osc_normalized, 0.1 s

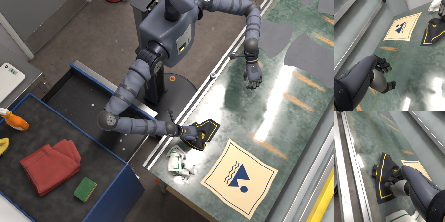R 369 -305 31, 3 3 -100, 74 67 4, 0, tips 14 56 116, 22 49 122, 4 49 121, -13 61 122, -28 62 109. L 485 82 163, 0 0 -100, -78 63 0, 35, tips 15 -22 124, 21 -71 125, 4 -72 125, -12 -73 121, -28 -74 109. Base. Camera 573 -770 1581, -23 31 -92, 82 57 -2

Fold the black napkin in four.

[-0.008, -0.008, 0.006, 0.000, 0.000, 0.000, 0.50, 0.000, -0.008, -0.004, 0.003, 0.007, 0.002, -0.003, 0.007, -0.002, 0.000, 0.008, 0.000, -0.003, 0.007, 0.000, 0.000, 0.000, 0.000, 0.000, 0.000, 0.000, 0.27, 0.000, 0.000, 0.000, 0.000, 0.000, 0.000, 0.000, 0.000, 0.000, 0.000, 0.000, 0.000, 0.000, 0.000, 0.000, 0.000, 0.000, 0.000]
